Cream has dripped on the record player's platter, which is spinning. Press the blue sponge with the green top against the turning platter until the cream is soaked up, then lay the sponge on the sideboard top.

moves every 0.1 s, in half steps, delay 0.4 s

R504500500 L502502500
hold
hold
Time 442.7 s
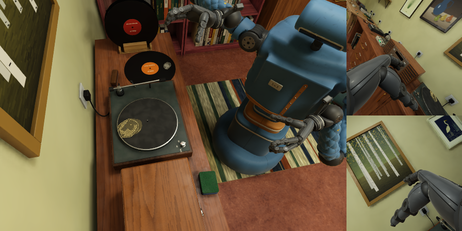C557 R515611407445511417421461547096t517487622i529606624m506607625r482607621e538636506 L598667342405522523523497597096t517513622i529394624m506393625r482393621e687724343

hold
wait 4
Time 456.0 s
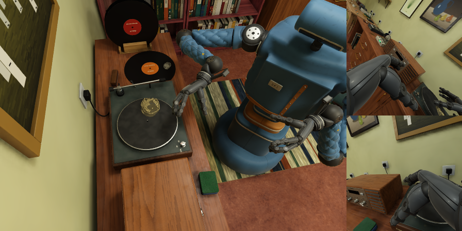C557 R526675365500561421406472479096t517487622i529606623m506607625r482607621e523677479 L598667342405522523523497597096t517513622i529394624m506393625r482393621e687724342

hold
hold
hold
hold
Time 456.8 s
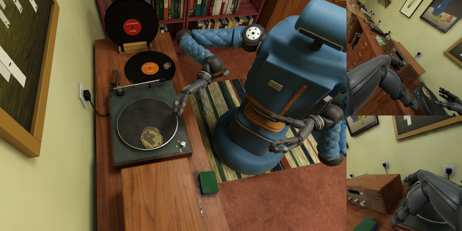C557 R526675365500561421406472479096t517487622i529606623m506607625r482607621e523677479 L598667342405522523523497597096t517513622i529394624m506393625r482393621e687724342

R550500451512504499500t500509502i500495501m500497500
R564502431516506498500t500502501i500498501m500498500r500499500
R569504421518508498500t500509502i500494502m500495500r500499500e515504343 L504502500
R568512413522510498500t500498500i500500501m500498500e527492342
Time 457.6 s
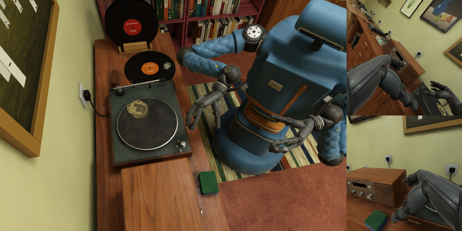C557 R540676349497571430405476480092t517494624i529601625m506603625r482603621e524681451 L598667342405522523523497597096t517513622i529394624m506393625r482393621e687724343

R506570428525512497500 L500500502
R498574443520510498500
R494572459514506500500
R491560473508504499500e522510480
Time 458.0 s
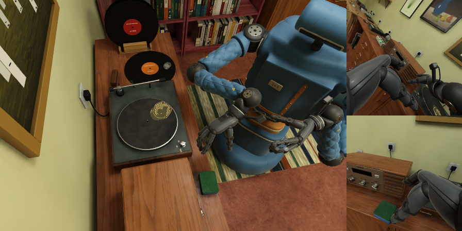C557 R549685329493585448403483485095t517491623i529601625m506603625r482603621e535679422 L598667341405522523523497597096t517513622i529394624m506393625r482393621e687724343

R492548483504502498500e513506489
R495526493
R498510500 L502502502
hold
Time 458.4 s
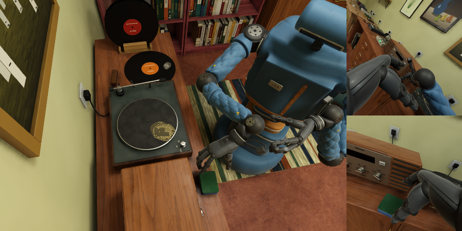C557 R548701318491592462402486489095t517491623i529601625m506603625r482603621e545681409 L598667341405522523523497597096t517513622i529394624m506393625r482393621e687724343

hold
R502500502
hold
hold
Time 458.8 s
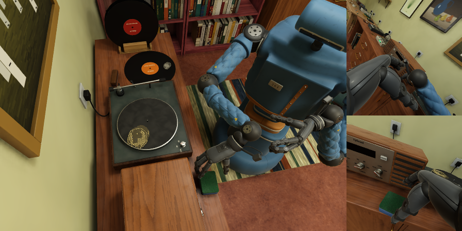C557 R547706316491592463401487490095t517491623i529601625m506603625r482603621e547682408 L598667342405522523523497597096t517513622i529394624m506393625r482393621e687724343

hold
hold
hold
hold
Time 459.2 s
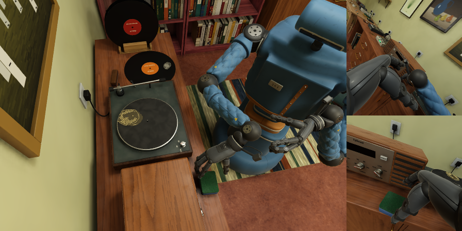C557 R547706316491592463401487490095t517491623i529601625m506603625r482603621e547682408 L598667341405522523523497597096t517513622i529394624m506393625r482393621e687724343

R497528494t500503501i500500499r500498500
R492558485t500507502i500499500m500498500
R494566483t500502500
R495558487t500503501m500499500
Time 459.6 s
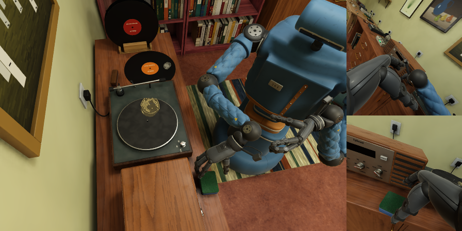C557 R547706316491592463401487490095t517491623i529601625m506603625r482603621e547682408 L598667341405522523523497597096t517513622i529394624m506393625r482393621e687724343

R499546492t500507501i500501500m500498500
R500534496t500498499i500504498m500499500
R502518498
Rt500494499
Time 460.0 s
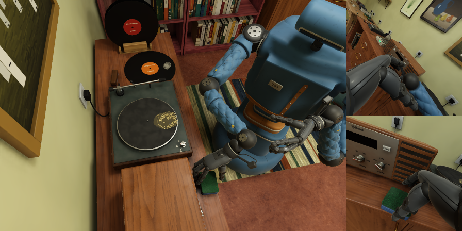C557 R546717313491592463401487490087t517495624i528596626m506601625r483601621e549686408 L598667341405522523523497597096t517513622i529394624m506393625r482393621e687724343

hold
hold
hold
hold
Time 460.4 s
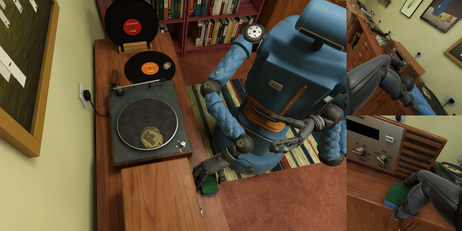C557 R546724312491592463401487490087t517495624i528596626m506600625r483601621e551690408 L598667341405522523523497597096t517513622i529394624m506393625r482393621e687724343

R500500502
R498500504
hold
hold
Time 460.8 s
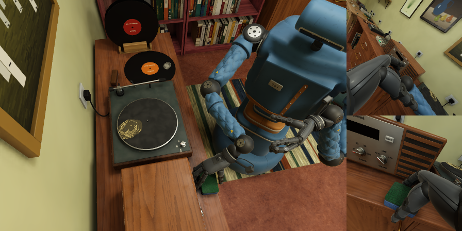C557 R546723312491592463401487490089t517493624i528596626m506600625r483601621e551690407 L598667341405522523523497597096t517513622i529394624m506393625r482393621e687724343

hold
hold
hold
hold
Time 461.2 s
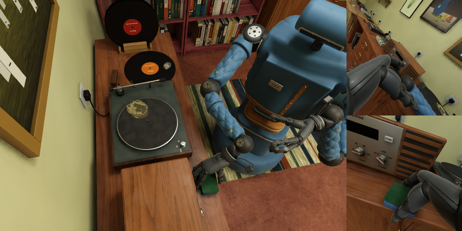C557 R545723312491592463401487490089t517493624i528596626m506600625r483601621e551690408 L598667341405522523523497597096t517513622i529394624m506393625r482393621e687724343

hold
hold
hold
hold
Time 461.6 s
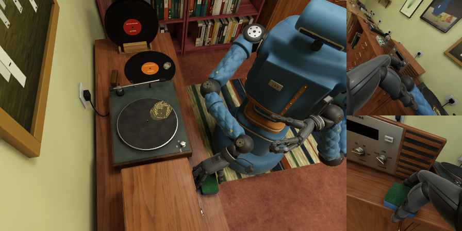C557 R545723312491592463401487490089t517493624i528596626m506600625r483601621e551690408 L598667341405522523523497597096t517513622i529394624m506393625r482393621e687724343

Rt500501500i501506498m500499500r500499500
Rt500506500i500500498m500493500r501494500
Rt500512500i500494498m500488500r501488500
Rt500511500m500488500r501488500
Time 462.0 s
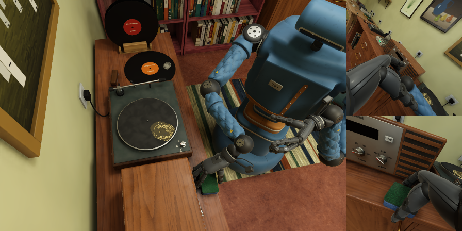C557 R545723312491592463401487490089t517493624i528596626m506600625r483601621e551690408 L598667341405522523523497597096t517513622i529394624m506393625r482393621e687724343

Rt500510499i499492499m500488500r501488500
Rt500510500i499489500m500490500r501489500
Rt500504500i500498500m500500499r500499500
Rt500512500i500497500m500501499r500499500
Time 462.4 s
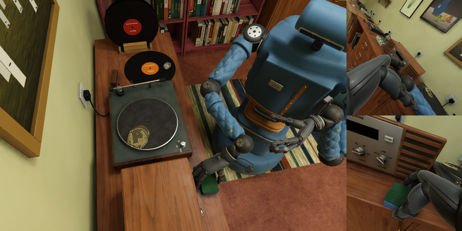C557 R545723312491592463401487490070t517504624i528591625m506589625r484590621e551690408 L598667341405522523523497597096t517513622i529394624m506393625r482393621e687724343

Rt501520499i500494500m500499499r500499500
Ri500492500m500496500
Rt501519499i499488500m500492500
Rt500518499i499487500m500491500
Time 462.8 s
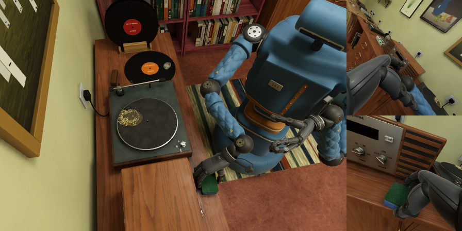C557 R545723312491592463401487490066t517504624i527587625m506586624r484585621e551690408 L598667341405522523523497597096t517513622i529394624m506393625r482393621e687724343

Rt500518498i499487499m500491499r500497500
Rm500493499r500497500
Rt502517498r500497499
Rr500497499
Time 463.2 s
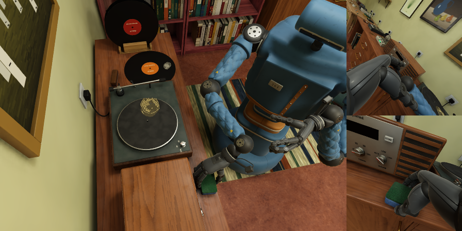C557 R545723312491592463401487490059t517510624i527586625m506585624r484584621e551690408 L598667341405522523523497597096t517513622i529394624m506393625r482393621e687724343

R504486504t502511499i500494500m500497500r500497500e496486498
R505464513t502507500i500496500m500498500
R503442528t502505500i500497500m500499500
R499430546500502500500t501503500i500498500
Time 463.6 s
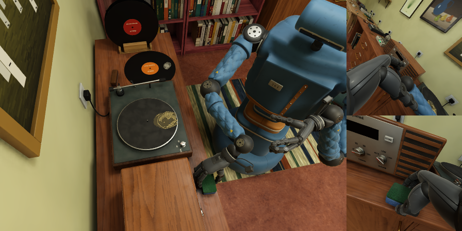C557 R545723312491592463401487490052t516513623i527582624m506581624r484581621e551690408 L598667341405522523523497597096t517513622i529394624m506393625r482393621e687724343

R491428561500506500500t500502500
R482430572500506500500t500501500i500499500e458472536
R470436575502506500500t500505500i500496500m500497500e455470543
R456444576502508500500i500496500e459476548
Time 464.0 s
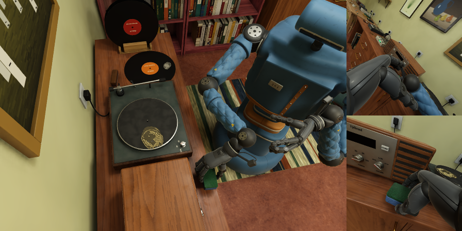C557 R546714316491592462401486490052t518513624i527582624m506581624r484580621e548687409 L598667341405522523523497597096t517513622i529394624m506393625r482393621e687724343

R444450572500508500500e460480552
R432458567500508498500t500505500i500497500e462480556
R423466560502508498500i500497500e466480555
R414472551502508500500e472482553
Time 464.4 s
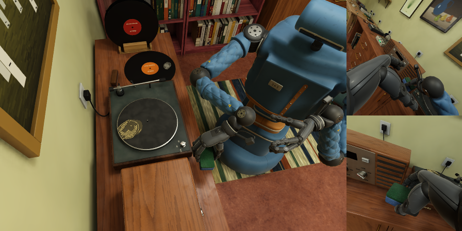C557 R538697334488592463401486496053t517512624i527582625m506580624r484580621e536680420 L598667342405522523523497597096t517513622i529394624m506393625r482393621e687724343

R409482540500508502500e477486548
R404488532500506502500i500498500e484488540
R401498521500506500500t500505499e489492531
R400504515500508500500e492492519
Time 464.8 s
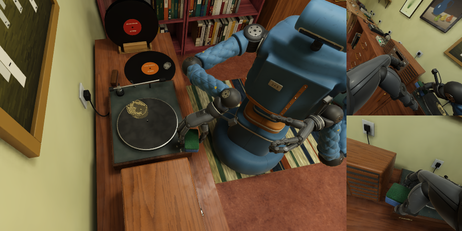C557 R524690345487593464401487501053t517512624i527581625m506580624r485579621e530677430 L598667342405522523523497597096t517513622i529394624m506393625r482393621e687724343

R402514509500508500500m500499500e497496508
R409520502500506502500e500498500
R424526500500504502500
R440534495500504502500
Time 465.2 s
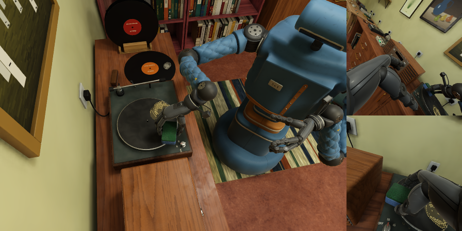C557 R502688351486593465401487506053t517511624i527582625m506580624r485579621e526675440 L598667342405522523523497597096t517513622i529394624m506393625r482393621e687724343

R460536496
R480534498
R494524499
hold
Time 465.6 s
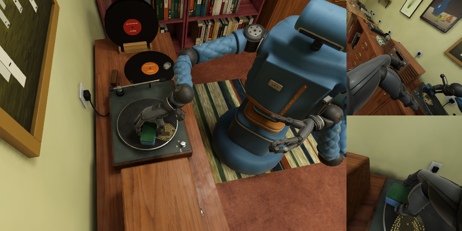C557 R482693352484593466401487510053t517511623i527582625m506580625r485579621e525674442 L598667342405522523523497597096t517513622i529394624m506393625r482393621e687724343

hold
R502500500
hold
hold
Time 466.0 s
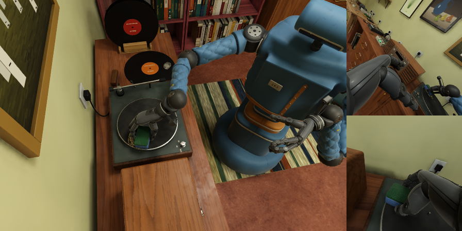C557 R477699351483593466402486511053t517511623i527582625m506580625r485579621e526677441 L598667342405522523523497597096t517513622i529394624m506393625r482393621e687724343

hold
R504500500
R506500501
hold
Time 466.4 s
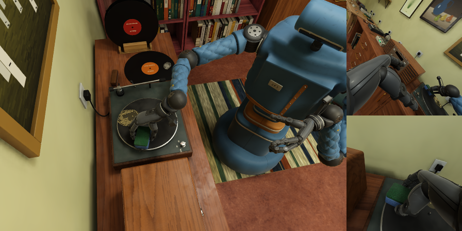C557 R477699351483593466402486511054t517511623i527582625m506580625r485579621e526677441 L598667342405522523523497597096t517513622i529394624m506393625r482393621e687724343

hold
R502500500
hold
hold
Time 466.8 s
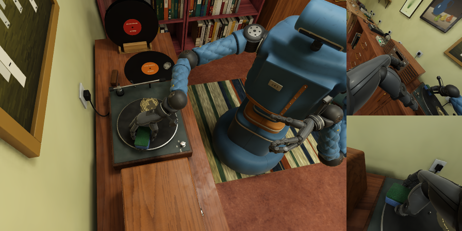C557 R478699351483593466402486511054t517511623i527582625m506580625r485579621e526677441 L598667342405522523523497597096t517513622i529394624m506393625r482393621e687724343

hold
hold
hold
hold
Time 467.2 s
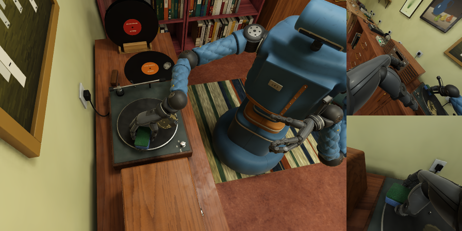C557 R478699351483593466402486511054t517511623i527582625m506580625r485579621e526677441 L598667342405522523523497597096t517513622i529394624m506393625r482393621e687724343

hold
hold
hold
hold
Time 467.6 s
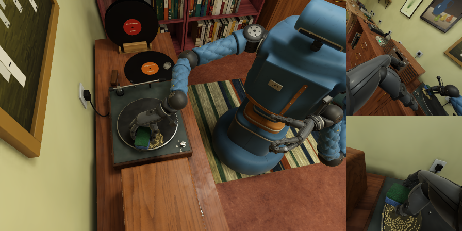C557 R478699351483593466402486511054t517511623i527582625m506580625r485579621e526677441 L598667342405522523523497597096t517513622i529394624m506393625r482393621e687724343

hold
hold
hold
hold
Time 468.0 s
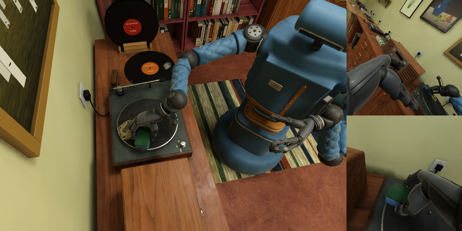C557 R478699351483593466402486511054t517511623i527582625m506580625r485579621e526677441 L598667342405522523523497597096t517513622i529394624m506393625r482393621e687724343

R504502502
R504506502
R502508500
R502506500
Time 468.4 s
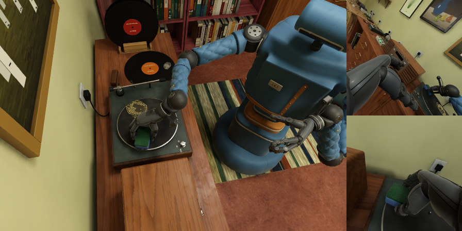C557 R478699351483593466402486511054t517511623i527582625m506580625r484579621e526677441 L598667342405522523523497597096t517513622i529394624m506393625r482393621e687724343

R502504500
hold
hold
hold
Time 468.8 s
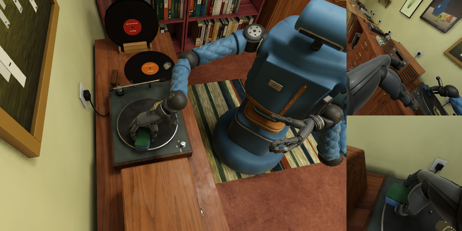C557 R478700351483593466402486511054t517511623i527582625m506580625r484579621e526678441 L598667342405522523523497597096t517513622i529394624m506393625r482393621e687724343

hold
hold
hold
hold
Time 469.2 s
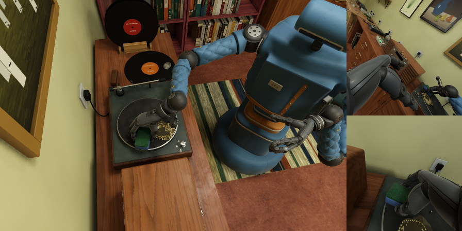C557 R478700351483592466402486511054t517511623i527582625m506581625r484580621e526678441 L598667342405522523523497597096t517513622i529394624m506393625r482393621e687724343

hold
hold
hold
hold
